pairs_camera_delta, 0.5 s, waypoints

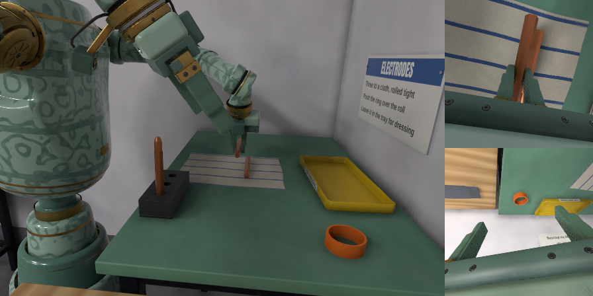R -19 -48 381, 53 74 43, -32 -30 90, 110. L 48 0 860, 2 79 61, 99 5 -10, 16. Base. Camera 1184, 3 -95 -30

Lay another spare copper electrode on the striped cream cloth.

R: position x=+0 y=+0 z=+0 | L: position x=-2 y=+51 z=+16 grip=-16
